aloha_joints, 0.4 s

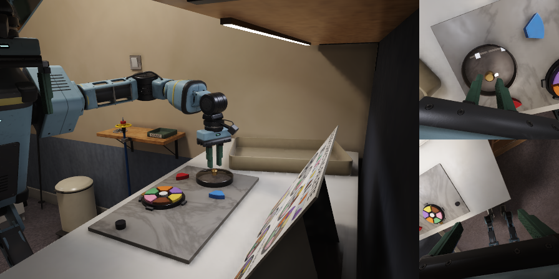R joints 154 5 -89 76 -59 101 -106, 464 27 1119, 0 0 -100, 0 -100 0, 110. L joints -12 99 34 85 98 -80 -17, 448 608 855, 1 0 -100, -30 -95 -1, 27. Torso joints 342. Base. Camera 1040 -140 1200, -61 75 -26, 78 63 -1
[-0.209, 1.736, 0.593, 1.478, 1.705, -1.403, -0.305, 0.24, 2.694, 0.093, -1.562, 1.327, -1.026, 1.757, -1.852, 1.00, 0.342, 0.000, 0.000, 0.000]

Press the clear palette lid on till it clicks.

[-0.275, 1.752, 0.566, 1.473, 1.721, -1.311, -0.305, 0.40, 2.694, 0.093, -1.562, 1.328, -1.026, 1.757, -1.851, 1.00, 0.342, 0.000, 0.000, 0.000]
